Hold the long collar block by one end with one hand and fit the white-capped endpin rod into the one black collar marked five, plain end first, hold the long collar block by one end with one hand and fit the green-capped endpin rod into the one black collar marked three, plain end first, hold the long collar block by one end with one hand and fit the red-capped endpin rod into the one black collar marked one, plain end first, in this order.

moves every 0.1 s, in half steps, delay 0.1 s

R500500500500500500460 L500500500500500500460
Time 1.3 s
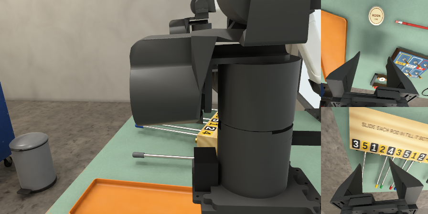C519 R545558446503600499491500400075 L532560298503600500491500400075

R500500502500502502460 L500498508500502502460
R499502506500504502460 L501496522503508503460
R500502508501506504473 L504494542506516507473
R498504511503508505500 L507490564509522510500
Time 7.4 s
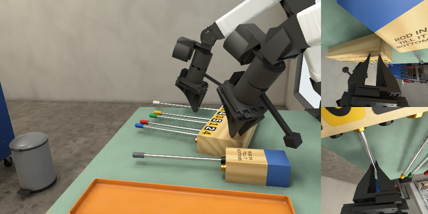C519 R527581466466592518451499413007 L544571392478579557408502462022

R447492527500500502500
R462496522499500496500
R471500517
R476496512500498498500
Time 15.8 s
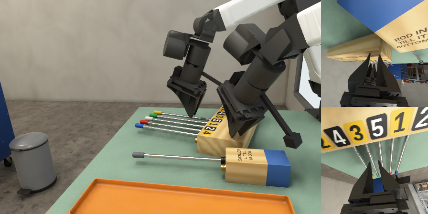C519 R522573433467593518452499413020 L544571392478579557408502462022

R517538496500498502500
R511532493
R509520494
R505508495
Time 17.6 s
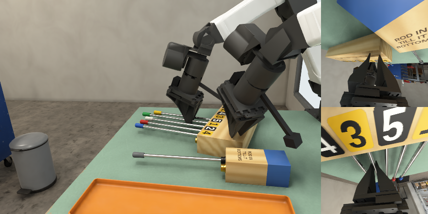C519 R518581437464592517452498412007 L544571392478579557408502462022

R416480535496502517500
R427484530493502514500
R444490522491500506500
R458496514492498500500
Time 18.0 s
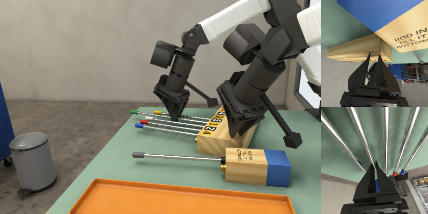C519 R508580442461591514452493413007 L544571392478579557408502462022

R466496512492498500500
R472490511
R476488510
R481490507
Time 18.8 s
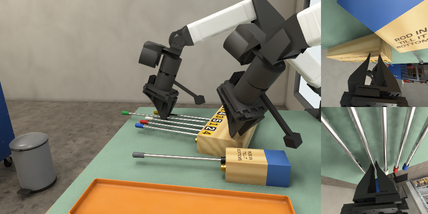C519 R501581445463592509452489413007 L544571392478579557408502462022

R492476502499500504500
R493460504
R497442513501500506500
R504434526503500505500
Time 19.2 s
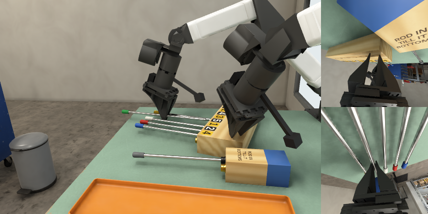C519 R501578445463592509452489413008 L544571392478579557408502462022

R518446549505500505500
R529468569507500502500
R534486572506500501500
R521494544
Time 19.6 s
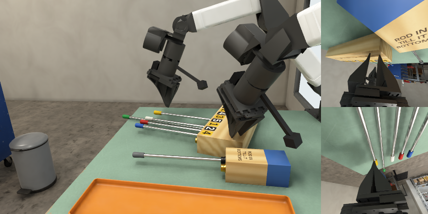C519 R505571455461591512452491413000 L544571392478579557408502462022

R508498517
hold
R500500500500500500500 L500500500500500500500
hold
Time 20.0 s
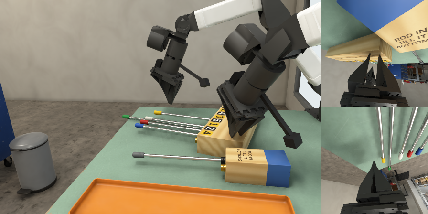C519 R506571459462591513452492413000 L544571392478579557408503462022

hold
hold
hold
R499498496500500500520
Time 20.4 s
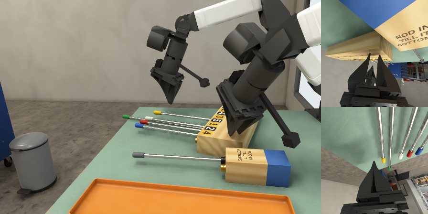C519 R506571459462591513452493413000 L543570393478578559408502462022

R493500487502498500500 L506516484491500496500
R486502475504498499500 L509526477488500493500
R475502457508498498500 L521548466480500486500
R470506443508500498500 L532576447471500480500
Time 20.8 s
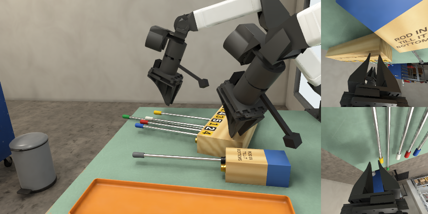C519 R505571456462591514453494412020 L543570392478579558408502461022

R470512443508500498500 L548602425459500473500
R477520454508500498500 L562626407448498465500
R487524472 L563628404448498463500
R497526486 L559628403
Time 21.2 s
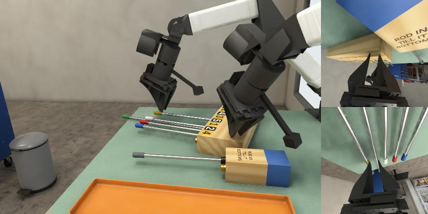C519 R499573447462591519453499412020 L544571391478580557408502461022

R498518492
hold
hold
hold
R501514504
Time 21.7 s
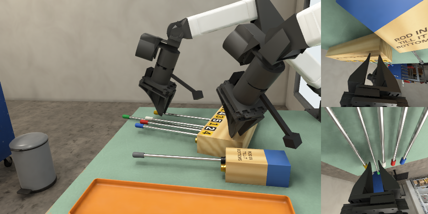C519 R499575445462591519453499412020 L544571391479579557408503461022

R502520508500504498500
R502528508
R503532512
R503536512
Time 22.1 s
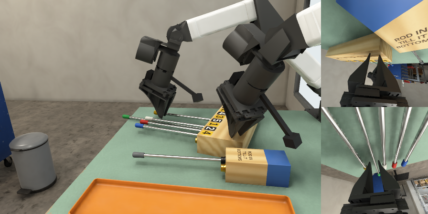C519 R499577446463591519452499412020 L544571391479579557408503461022

R504536509
R501530506502502500500
R501522504
R501514506
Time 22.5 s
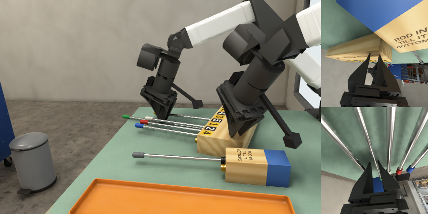C519 R500583447463591520451499413020 L544571391479580557408503461022

hold
R502512501500500498480
hold
hold
hold
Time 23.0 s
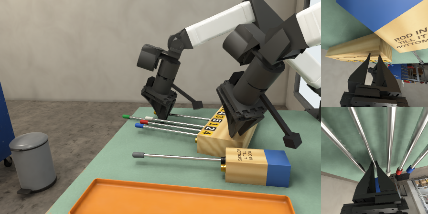C519 R499583447462591519452499412008 L544571391479580557408503461022

R501498504500502500500
R495476503501502504500
R493454504501502506500
R493436506
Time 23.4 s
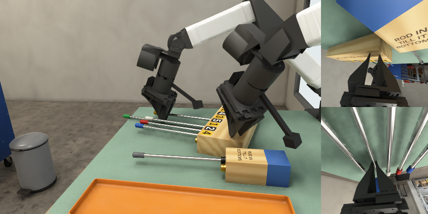C519 R500582447463591520452499413007 L544571391479580557408503461022

R491428504
R490426502
R488432503
R491450506
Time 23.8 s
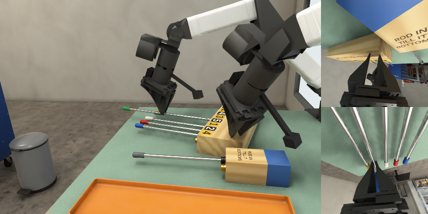C519 R500575447463591520452499412007 L544571391479580557408503461022

R493464506501502506500
hold
hold
hold
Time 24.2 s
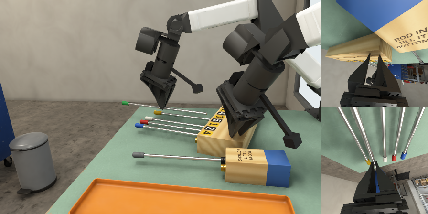C519 R500570448463591520451499413007 L544571391479580557408503461022

hold
R497482513
R502482526
R514482548
R526480564
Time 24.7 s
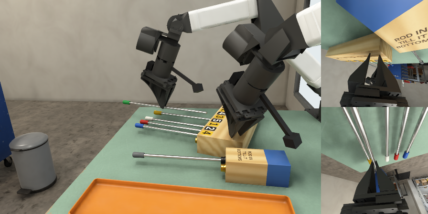C519 R500570450463591520451499413007 L544571391479580557408503461022

R531478579
R535478584
R536480588
R538484588
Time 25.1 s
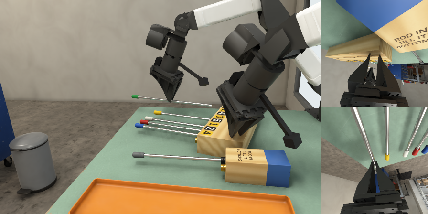C519 R507569465463591520451499413007 L544571391479580557408503461022

R534492580
R527504568501498504500
R517524545
R508534525500500502500
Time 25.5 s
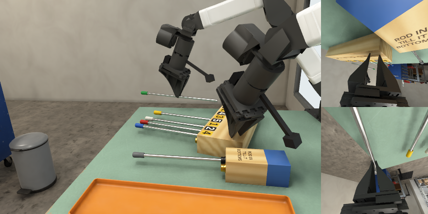C519 R514571479463591520451499413007 L544571391479580557408503461022

R500524510501500504500
R494502501
R495492497504498507500
R501490494
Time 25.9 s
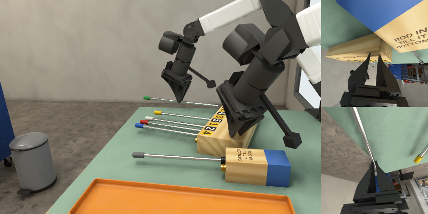C519 R515576480463591520451499413007 L544571391479580557408503461022

R502488491
R499486494
hold
hold
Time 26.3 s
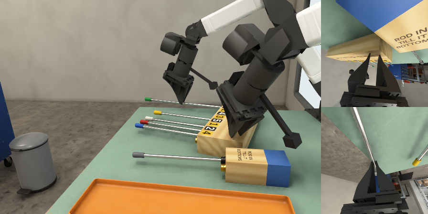C519 R517577479463591520452500413007 L544571391479580557408503461022

hold
R493484498
R494484493
R496484493
R497486497
R501486498
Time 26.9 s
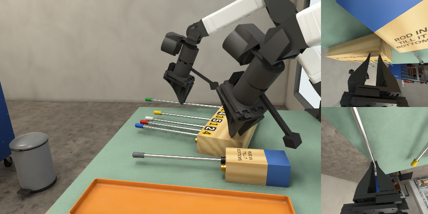C519 R517577477463591520452499412007 L544571391479580557408503461022

R505488497501500504500
R520492489500500500500
R538500478498500492500
R561508471494500485500
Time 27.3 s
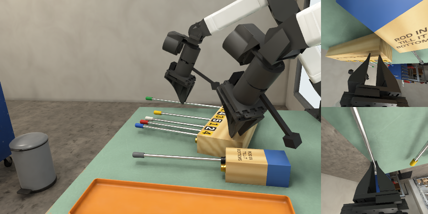C519 R518576477461590520452499412007 L544571391479580557408503461022

R579518462490498476500
R581524462489498472500
hold
R566526466
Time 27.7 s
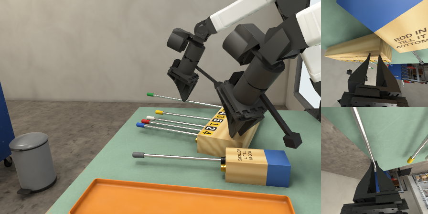C519 R520575476459588522452499412007 L544571391479580557408503461022

hold
hold
R540520480489500478500
R519514495489502482500
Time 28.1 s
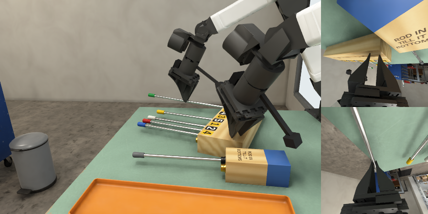C519 R521575476459589522451500413007 L544571391479580557408503462022

R500510510492504485500
R482502519497506495500
R480496521499504502500
R491494513
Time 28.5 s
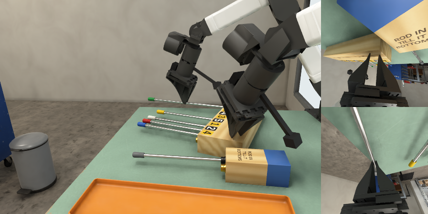C519 R519577479464591521450500414007 L544571391479580557408503462022

R500490502500500502500
R501484496
R504484499501500504500
R502486500
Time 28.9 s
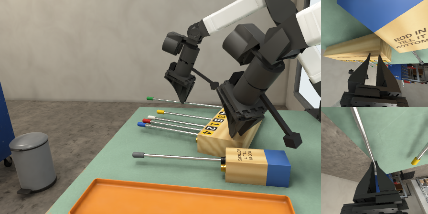C519 R518577479464591521450500414007 L544571391479580557408503462022

hold
hold
R494484501
R496484499
hold
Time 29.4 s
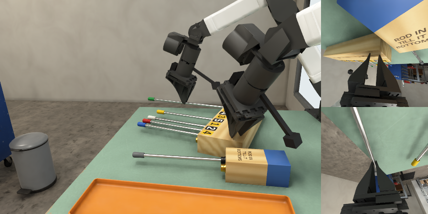C519 R520577479464591521450500414007 L544571391479580557408503462022

R496486499501502506500
R496486499
hold
hold
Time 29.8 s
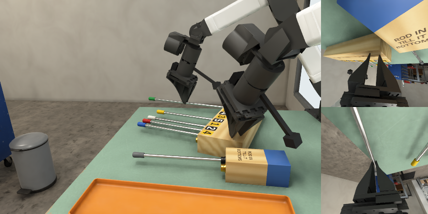C519 R520577479464591521449499414007 L544571391479580557408503462022

hold
R493486504
R493484506
R493484504
hold
R495486503
hold
R495486503503500505500
R493486504
hold
R492490508
R490492511
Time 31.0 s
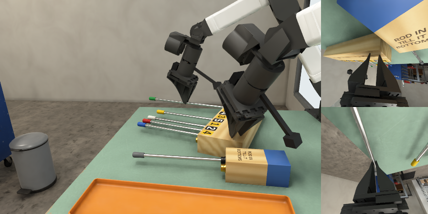C519 R521577479464591521449499414007 L544571391479580557408503462022

R488494511
hold
hold
hold
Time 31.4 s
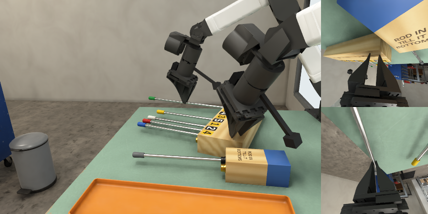C519 R520577480463591521449499414007 L544571391479580557408503462022

R496490499501498504500
R500488492
R505488495
R508488492
R518490488500500502500
R534496477497498495500
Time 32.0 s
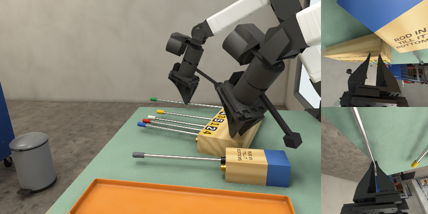C519 R522577478463591521449499414007 L544571391479580557408503462022

R551506471495498489500
R555508472495500487500
R546504477495500489500
hold
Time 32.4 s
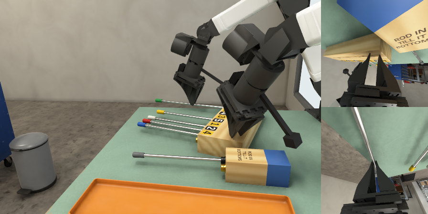C519 R528578475466592520449500414007 L544571391479580557408503462022

hold
hold
R542504479
R559506471
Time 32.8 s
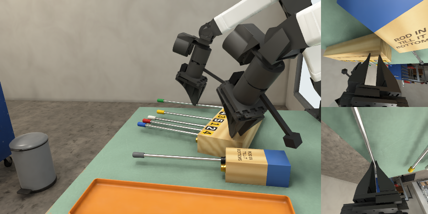C519 R529578474466592520449500414007 L544571391479580557408503462022

R568506465
R566506466
R564504466498500490500
R562504467498500492500
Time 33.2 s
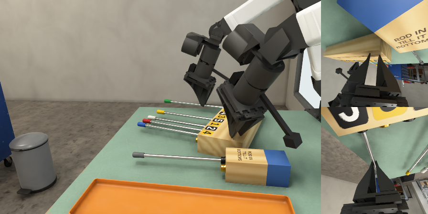C519 R536578470466592520449500414007 L544571391479580557408503462022

R558504469
R550502476497500495500
R540502480
R534502486
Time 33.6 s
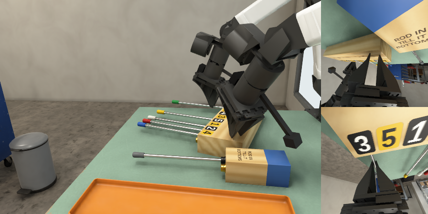C519 R543578466466592520449499414007 L544571391479580557408503462022

R539506482497498488500
R546508479494498485500
R546510479
hold
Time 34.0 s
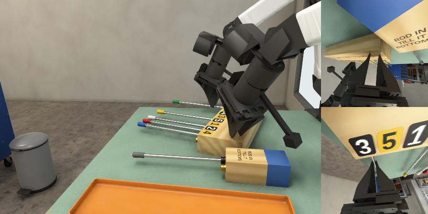C519 R544577466464591521449499414007 L544571391479580557408503462022

hold
R522502490498500490500
R503496497502500500513
R500494498502500501500
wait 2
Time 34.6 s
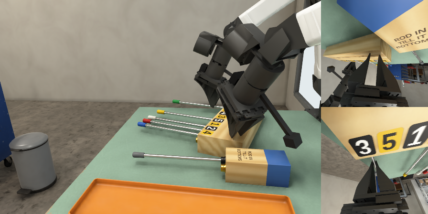C519 R543577466463590522449500414007 L544571391479580557408503462022

hold
hold
R500492500
R499486504500502500500
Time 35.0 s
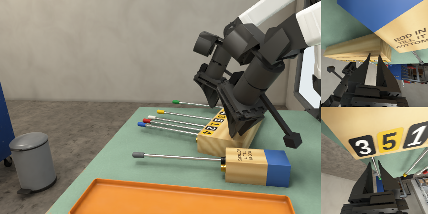C519 R543577466463590522449500414020 L544571391479580557408503462022

R494474508
R480454503500500500500
R467444490
R457460457
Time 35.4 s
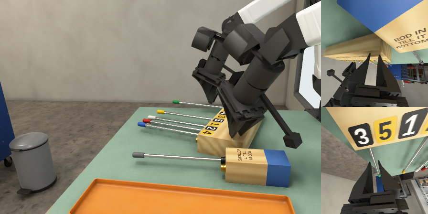C519 R541572466464591521449500414020 L544571391479580557408503462022

R452486419
R452506394
R451508390
R447506389
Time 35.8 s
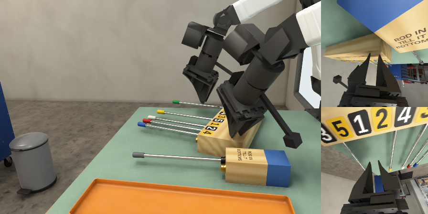C519 R534569454464591521449500414020 L544571391479580557408503462022

R445504390500500500500
R447506389
R455512398
R472526416
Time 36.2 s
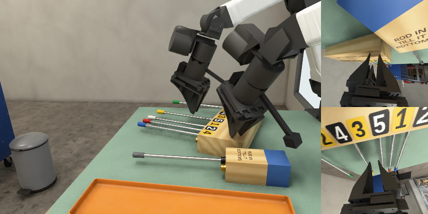C519 R522570431463591521449499414020 L544571391479580557408503462022

R486540435500500500500
R502542458
R507536478500500502500
R509528487500500502500
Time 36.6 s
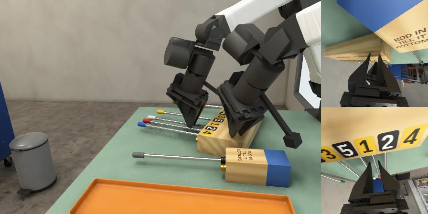C519 R520576420463591520449499414020 L544571391479580557408503462022

R509524496
R506512499
hold
hold
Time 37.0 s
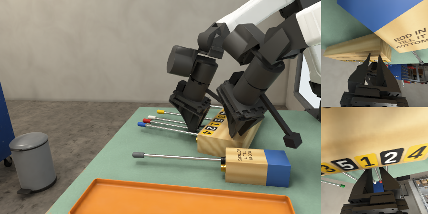C519 R521580419463591520449499414020 L544571391479580557408503462022

hold
R500498498500500502480
hold
hold
hold
